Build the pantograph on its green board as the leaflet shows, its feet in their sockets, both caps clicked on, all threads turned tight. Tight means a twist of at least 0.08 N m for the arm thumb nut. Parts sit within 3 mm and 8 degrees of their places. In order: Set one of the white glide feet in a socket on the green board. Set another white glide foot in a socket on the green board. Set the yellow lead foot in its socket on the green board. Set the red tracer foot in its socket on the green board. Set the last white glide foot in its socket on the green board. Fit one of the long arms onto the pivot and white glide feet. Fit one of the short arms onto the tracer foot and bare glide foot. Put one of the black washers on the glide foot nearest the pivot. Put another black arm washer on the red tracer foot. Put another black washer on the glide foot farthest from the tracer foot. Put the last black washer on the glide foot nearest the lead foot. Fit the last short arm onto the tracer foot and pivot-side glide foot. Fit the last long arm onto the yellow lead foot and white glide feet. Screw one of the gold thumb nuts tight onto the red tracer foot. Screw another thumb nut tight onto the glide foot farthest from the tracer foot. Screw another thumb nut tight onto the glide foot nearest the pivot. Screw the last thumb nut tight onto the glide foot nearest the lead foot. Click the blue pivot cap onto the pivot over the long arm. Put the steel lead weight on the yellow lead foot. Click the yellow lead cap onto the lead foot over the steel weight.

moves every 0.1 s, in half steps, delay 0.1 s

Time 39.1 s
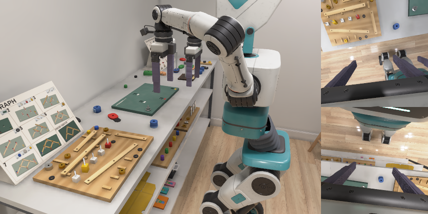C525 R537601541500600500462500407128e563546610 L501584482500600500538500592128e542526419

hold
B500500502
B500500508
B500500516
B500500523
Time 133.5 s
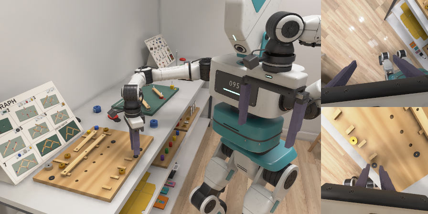C525 R470653467500600501462500592032e477594541 L566584391500600500442500582128e641526391

R500520500
R500510500
hold
hold
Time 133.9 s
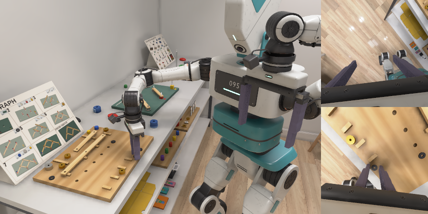C525 R470658467500600501462499592032e477596541 L566584391500600500442500582128e641526391

R500500500498500501468
hold
R500500500500500500500
hold
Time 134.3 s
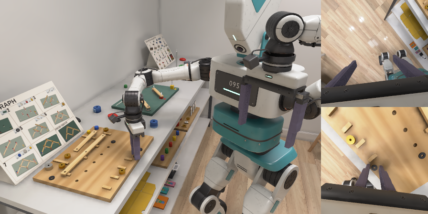C525 R470658467500600500462500592026e477596542 L566584391500600500442500582128e641526391

hold
hold
R500494500
R500484500
R500470500
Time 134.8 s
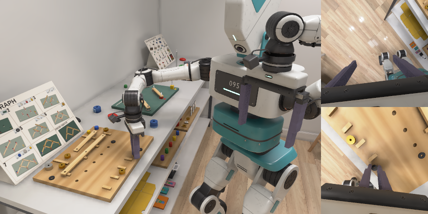C525 R470658467500600500462500592020e477596542 L566584391500600500442500582128e641526391

R500456500
R500456500e497476499
R500466500e498480497
R500480500e499490498
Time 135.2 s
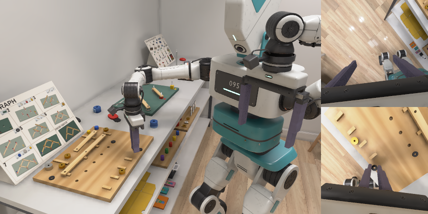C525 R470649467499600500462500592020e476592542 L566584391500600500442500582128e641526392

R500492500e499492498
Re500498500
hold
hold
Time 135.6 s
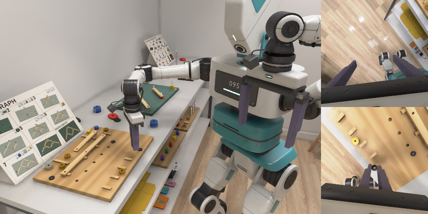C525 R470647467500600500462500592020e476590541 L566584391500600500442500582128e641526392

R500472507
R497444523
R490446563
R483466604
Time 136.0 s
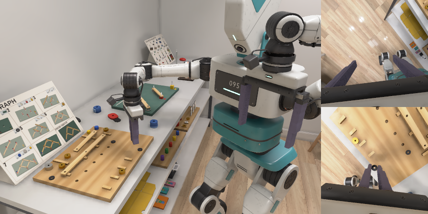C525 R470640471499600500461500592020e476588543 L566584391500600500442500582128e641526391

R479482625
R479494629
R482500630
R482502630
